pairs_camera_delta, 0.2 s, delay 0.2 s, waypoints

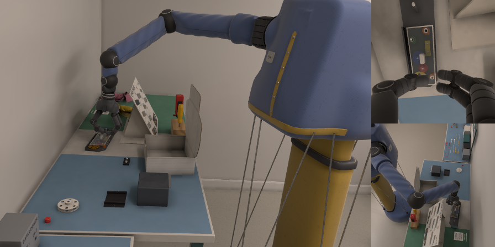R -390 48 1625, -14 94 31, 98 17 -8, 14, tips 0 -19 159, 15 18 160, -15 18 160. Camera 666, 8 -94 -32

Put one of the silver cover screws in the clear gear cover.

position x=+58 y=+29 z=-78 rotation rx=-2.9 ry=+9.2 rz=+9.2 grip=+1 thumb thumb_x=+0 thumb_y=+0 thumb_z=+0 index index_x=+0 index_y=-1 index_z=+0 middle middle_x=+0 middle_y=-1 middle_z=+0
